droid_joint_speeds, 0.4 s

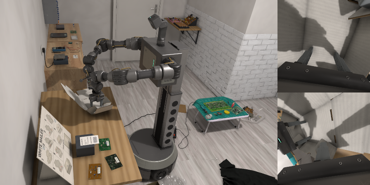R joints 78 38 -97 89 -48 21 -46, 533 -145 49, -9 63 -77, 12 -76 -64, 0. L joints 87 -3 -112 67 -64 6 81, 558 -6 15, 1 -8 -100, -99 -15 0, 70. Torso joints 743. Base. Camera 927 1504 1139, -37 -76 -53, -92 39 8

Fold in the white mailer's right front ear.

[-0.10, 0.04, 0.03, 0.26, 0.06, -0.22, 0.12, 0.97, 0.00, 0.00, 0.00, 0.00, 0.00, 0.00, 0.00, 0.37, 0.000, 0.000, 0.000, 0.000]
